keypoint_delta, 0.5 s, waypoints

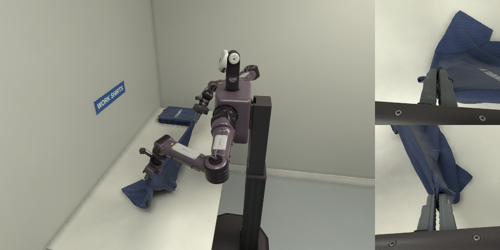R 21 850 1664, -47 72 -51, -75 -1 67, 5. L -244 863 1072, -46 86 22, 42 0 91, 3. Base. Camera 1909, -2 47 88, 100 4 0

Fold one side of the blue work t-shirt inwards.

R542547489525512500515512501 L543548492521512485523512493
